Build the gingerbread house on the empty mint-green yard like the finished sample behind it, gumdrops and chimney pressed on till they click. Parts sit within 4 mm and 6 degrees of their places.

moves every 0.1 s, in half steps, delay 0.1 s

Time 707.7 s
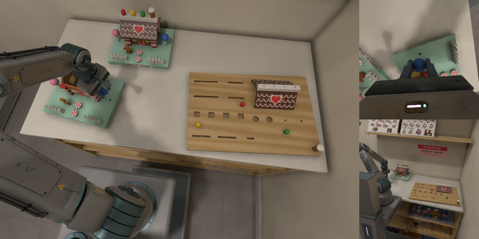C570 R422671338500600501452501413034e403562268

hold
hold
hold
R500492500496500495500
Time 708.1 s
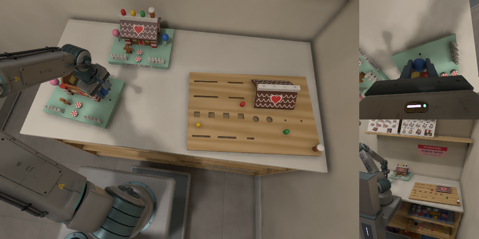C570 R421672338500600501452501413034e402562269

R500486500494500490500
R500490500492500488500
R502498499494500490500
R501506502
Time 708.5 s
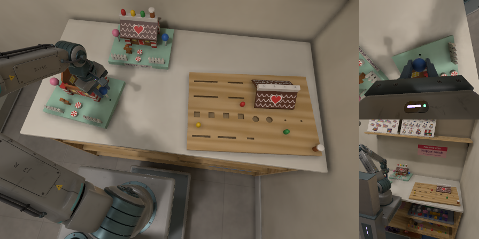C570 R422670338507600497452501413034e400564268

R500510500499500498500
R500510500
hold
hold
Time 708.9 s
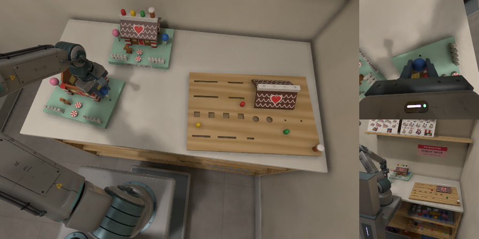C570 R422672339508600496452500413034e399566269

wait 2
R500492500498500494500
R500486500495500491500
R500490500494500490500
R503498500494500490500
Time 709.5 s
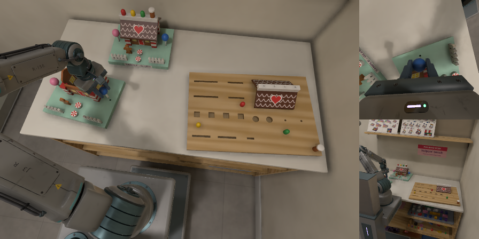C570 R421670339512599494452501412034e397567269

R503506500
R500510500499500498500
R500508500
R500504500
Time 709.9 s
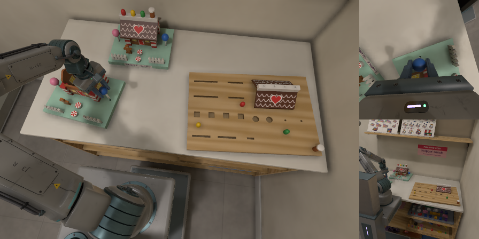C570 R422671338516598491452500412034e395570269

R500502500
hold
hold
R502504499
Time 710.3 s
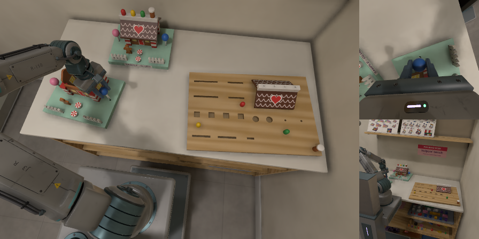C570 R422672339516598491452500412034e395570270

R502510499
R502514499
R502516499
R502518499
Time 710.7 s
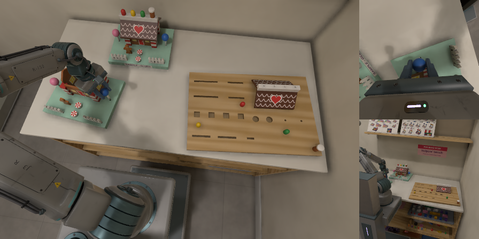C570 R422674338516598491452500412034e395571270

R499522498
R499526498
R499530498
R500526500498500501500
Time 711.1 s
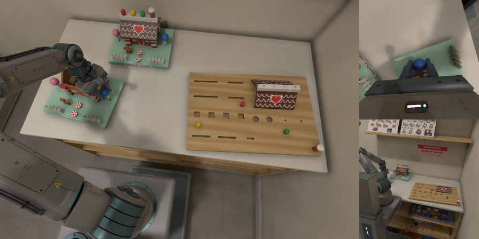C570 R422675338516598492452500412035e395571271

hold
hold
hold
R500508500
R501498502
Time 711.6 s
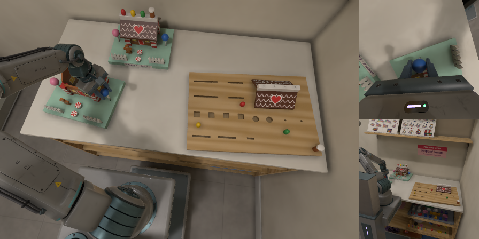C570 R422675338515598491452500413034e395572271

R501490502e498498494
R503484500
R502488499
hold
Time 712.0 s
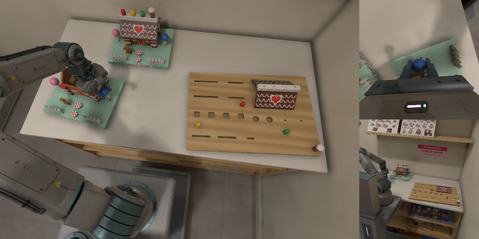C570 R422673339515598491452500413034e395571270

hold
R498492501504500505500
R497486500508500512500
R497488500507500515500
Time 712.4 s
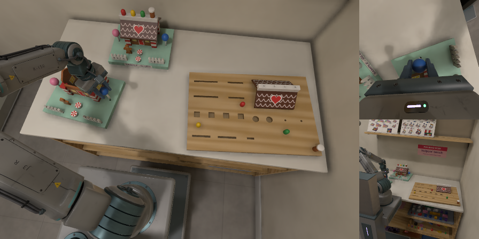C570 R422672339514599492452500412034e396570270

R497496500509500513500
R497506500505500509500
R499510498
R501510502
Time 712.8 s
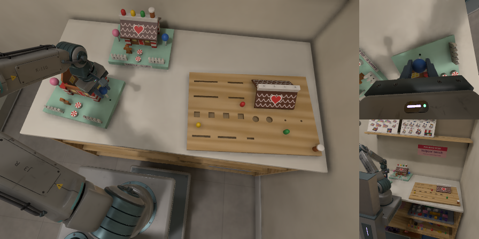C570 R421671339505600497452500412034e400565269

hold
hold
hold
hold
R500494500498500494500
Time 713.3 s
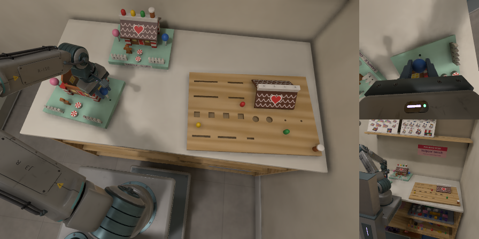C570 R421673339505600497452500412034e400565270

R500488500494500490500
R500490500492500488500
R502498499494500490500
R502506499
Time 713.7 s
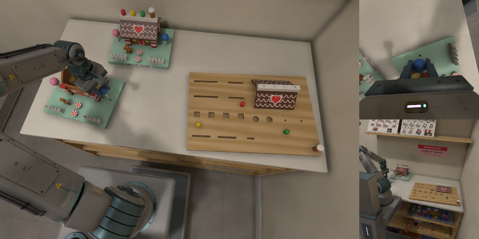C570 R421671339511599494452500412034e397568269

R500510500499500498500
R500510500
hold
hold
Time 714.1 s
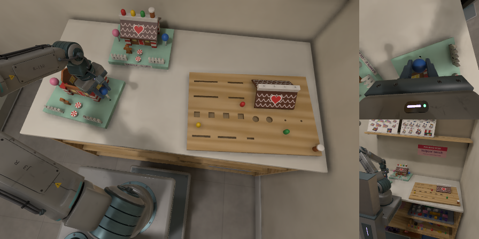C570 R422673339513599492452499412034e396570270

hold
hold
R502504499499500498500
R502510499497500497500
R502514499
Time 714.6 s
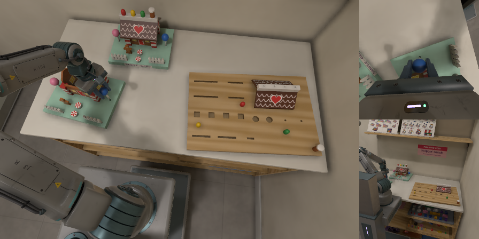C570 R422673338514599491452499412034e396570270

R502516499
R502518499
R500518500
R500516500
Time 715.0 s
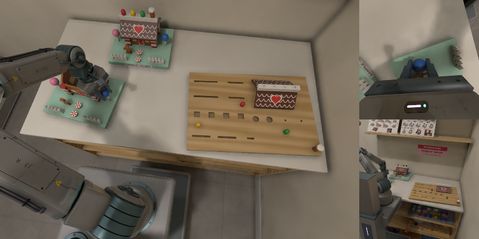C570 R422677338515598491452499412034e395572272

R501510502
R501506502
hold
R500500500
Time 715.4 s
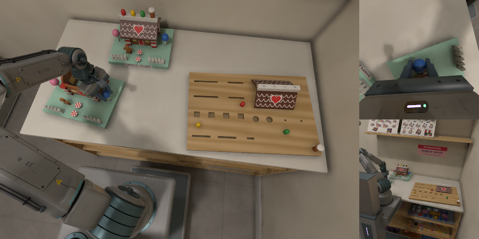C570 R422679338515598491452499412034e395573273

hold
R500500500502500499514
hold
R500500500500500500500
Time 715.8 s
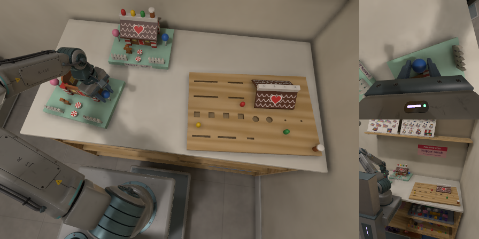C570 R422679338515598491452500412048e394574272

hold
hold
hold
hold
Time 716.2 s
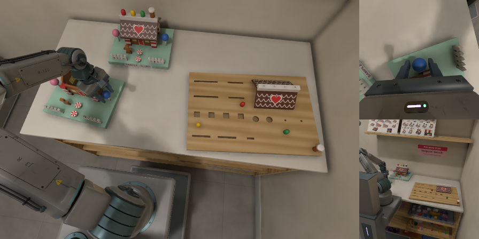C570 R421679338515598491452499412048e394574272

hold
R500490500
R498480501
R497468503
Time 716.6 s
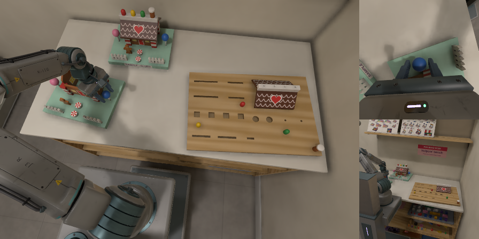C570 R421678338515598491452499412048e394573272

R497456503
R511442504
R534438503501500502500e521468487
R567456501501502504500
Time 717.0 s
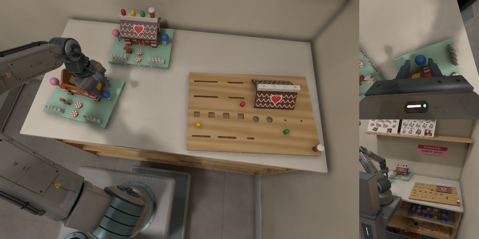C570 R423668339515599491452500412048e397569269

R595482497
R611500500501504502500
R612508498503504503500
R611510497503504503500
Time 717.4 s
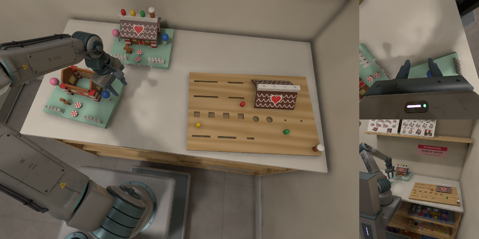C570 R443664339512599492450499413048e405562273

R611510497503504503485e548494543
R611512497
R611512497501502502500
R611510497501504504500
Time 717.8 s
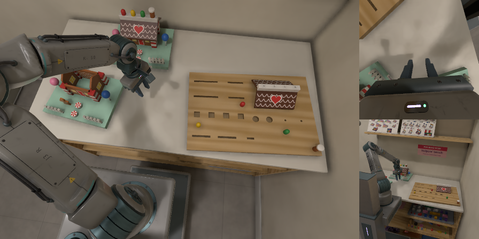C570 R466667338510599494448500414033e415560282

R612510498
R611510497503502503500
R611510497503504503500e568510545
R611510497
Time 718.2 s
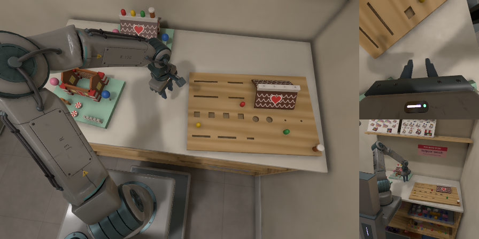C570 R490669338506600495446499416033e430560292

R609512498501502502500
R611510497503504503500
R614510497503504503500
R611510497503502503500
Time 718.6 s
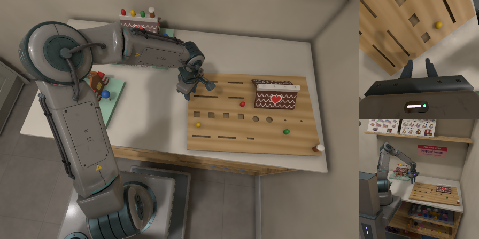C570 R514671337504600496444499417033e447563301

R609510498503502503500e581528530
R611510497503504503500e582534527
R611512497503504503500e585536522
R609510498
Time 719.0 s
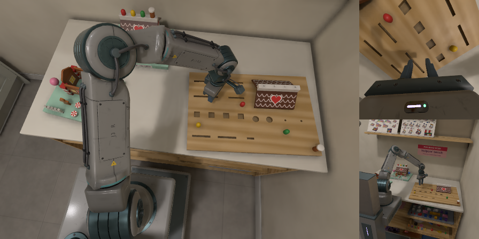C570 R538673337502600498442499419033e465570308

R609510498503502500500
R607512498504504502500
R598512497503504503500
R580514497
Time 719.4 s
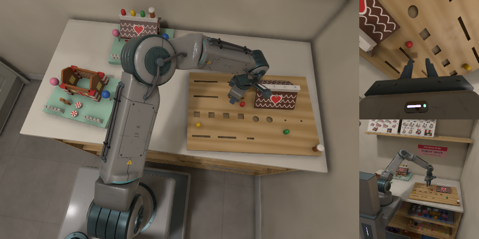C570 R561676336500600500440500420033e484578310

R554518498501502502500
R527518501
R508514501502500499500
R500508500
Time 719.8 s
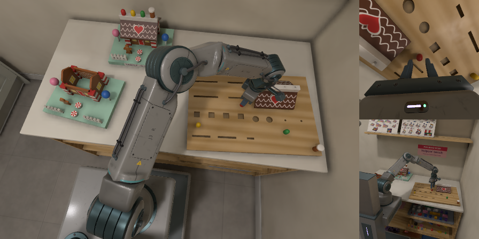C570 R571679336499600500439499421033e496585310

R499504498
R500502500
hold
hold
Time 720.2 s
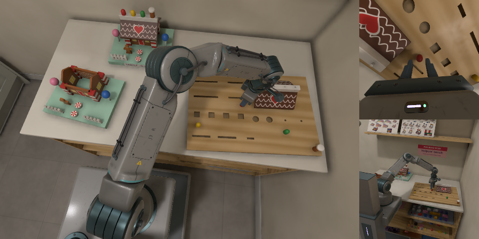C570 R571680336499600500439500420033e496585310

hold
R500516500
R498532501
R500540500e503524510
R500534500e502524511
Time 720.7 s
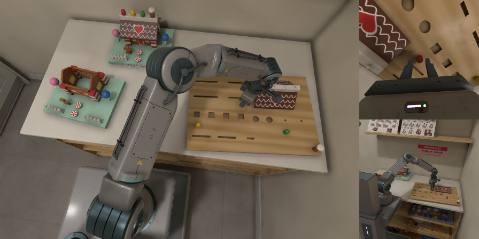C570 R571683336499600500439500420033e496587311

R500522500e502514506
hold
R500502500
R500500500500500500467
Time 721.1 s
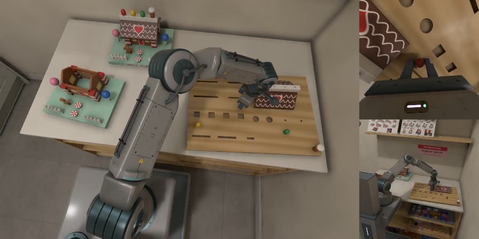C570 R571688336499600500439500420033e497590312

hold
hold
hold
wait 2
R500496500
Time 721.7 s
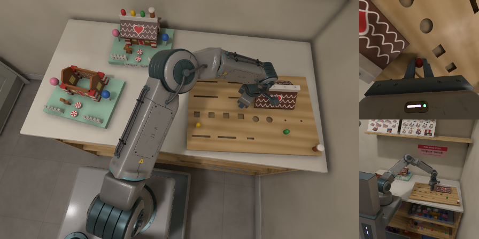C570 R571688337499600500439500420019e497590312

R500492500
R500484500
R500474500
R504452502500502500500
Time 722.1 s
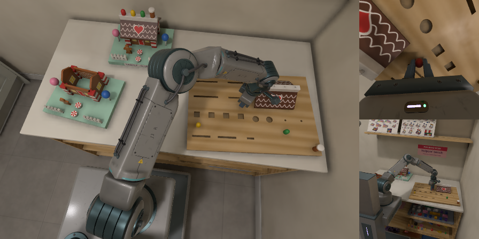C570 R571686336499600500439500420019e497589312

R512430508
R528418521500506500500
R546420535500512500500
R563440546500516500500
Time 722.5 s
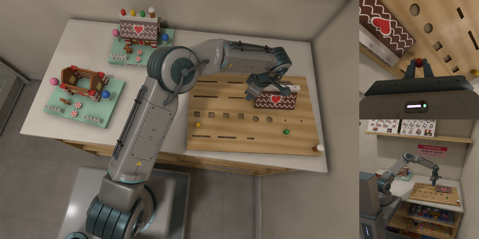C570 R575671340500600500437500423019e497585309

R570462551500518500500
R559484544500516500500
R543498532501510502500
R523506517503506500500
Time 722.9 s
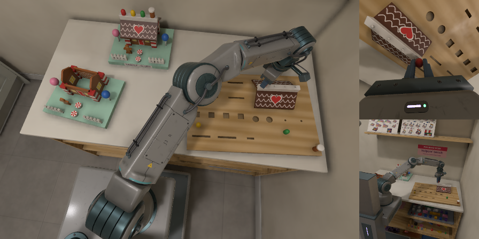C570 R588664349500600499428499431019e511595307

R508510506
R500508503
hold
R502502499
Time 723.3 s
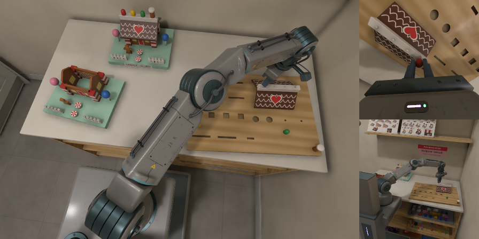C570 R590665350500600500427500432019e515599305

hold
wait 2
R498506501
R497510500
R499514498
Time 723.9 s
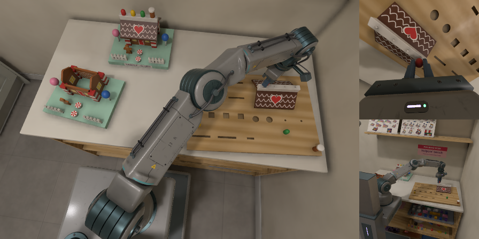C570 R590666350500600500427500432019e515599306

R500514500
R500516500
R500516500
R500524500499500498500
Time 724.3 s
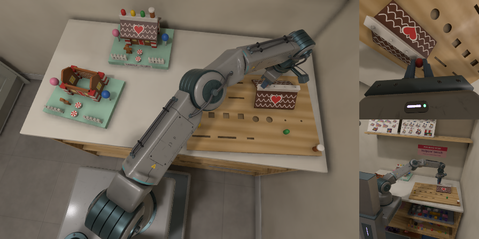C570 R590668350500600501427500432019e515600306

R501528502
R501518502
R501516502
R501510502
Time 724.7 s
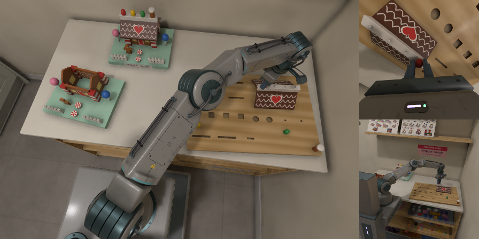C570 R590670350501600500427501432019e515601306

R501502502
R501496502
R501492502
R500492500
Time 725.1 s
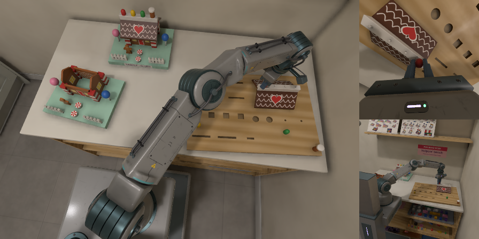C570 R590670350500600500427500432019e515601306

hold
hold
R500502500
R500508500500500500514
hold
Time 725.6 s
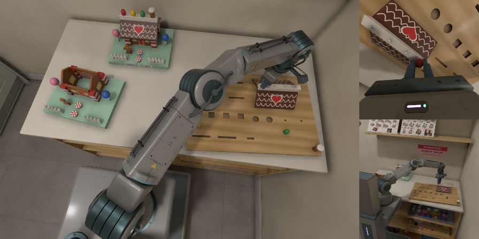C570 R590669350500600500427500432019e515600306

hold
hold
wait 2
R500494500
R500484500
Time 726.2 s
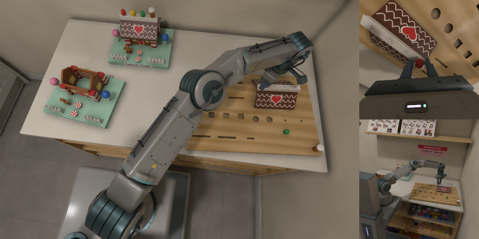C570 R590670350500600500427500432033e515601306

R500470500
R496460498e489484499
R478454487499500498500
R455456475497502497500
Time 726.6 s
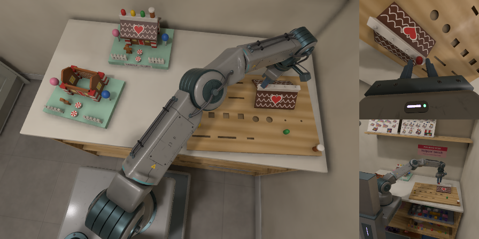C570 R590664350500600500427500432033e514599306

R428474462496502495500
R411496452495502497500
R402514447495504497500
R403522446493504495500
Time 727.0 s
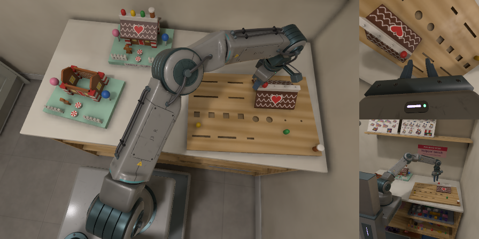C570 R576659343502600498426500433033e496583309

R403526446493504495500e402460503
R405528448495502497500
R405530448495504497500
R405530448493504495500
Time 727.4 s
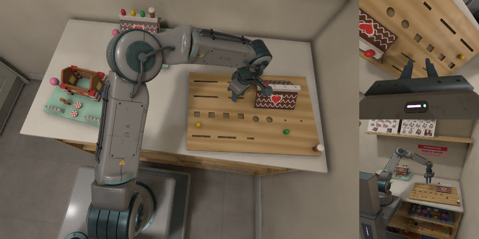C570 R555665332505600494424500435033e475573309

R406530449493504495500
R407530451493504498500
R412530449493502498500
R418532454495502497500e436492487
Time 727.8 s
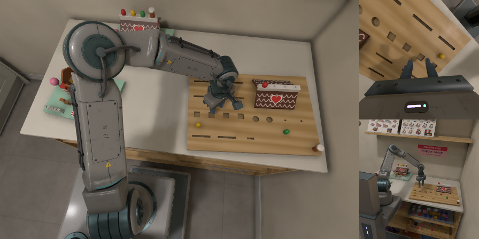C570 R535672321508599490422500437033e459567305

R433528462
R454524474496502498500
R478520484
R495516494
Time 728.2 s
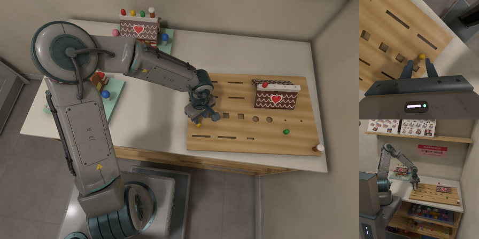C570 R520678312510599487422500438033e448565303

R502510499
hold
hold
R500500500
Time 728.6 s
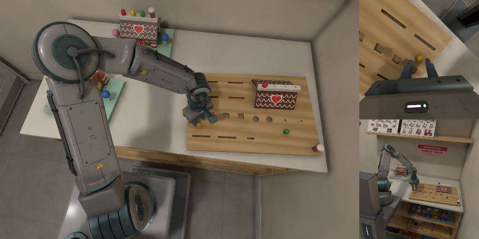C570 R520680312510599486422499438033e448566304

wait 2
R503516497
R503534495
R505540493
R503534495
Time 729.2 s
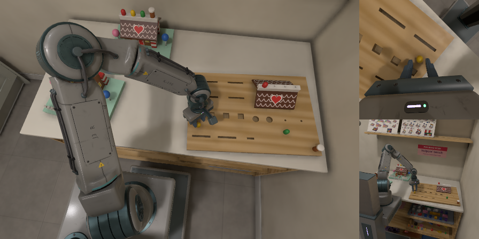C570 R520684311510599486421499438033e450568305

R503522497
R502510499
hold
hold
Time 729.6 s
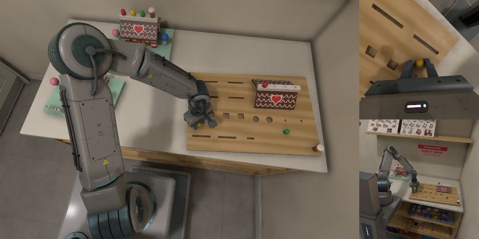C570 R521689310510599486422499438033e453570307

R500500500500500500467
hold
hold
hold
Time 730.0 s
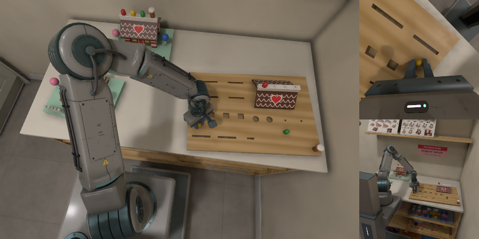C570 R521689310510599486422499438020e453570307

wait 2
R500496500
R500490500
R500484500
R505478503
R527470513500492500500
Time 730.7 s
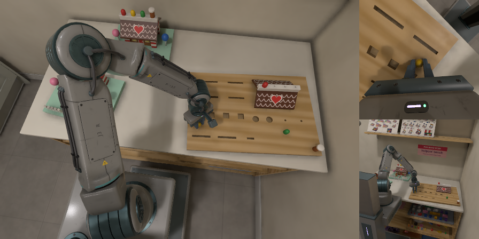C570 R521687310510599486422499438020e452569306

R553462525500484500500
R575460535500476500500
R588464543500472500500e550508509
R593466547500472500500e557514511
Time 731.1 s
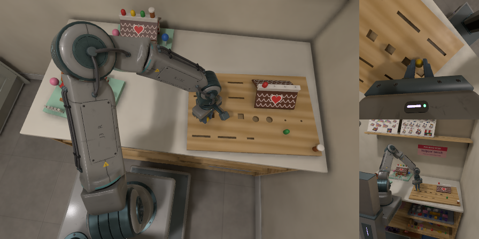C570 R531679315511599488429499430020e457568306

R594468545500472500500e563514509
R594468545502470499500e566514506
R594468545502470499500e568516505
R596468547500470500500e571522505
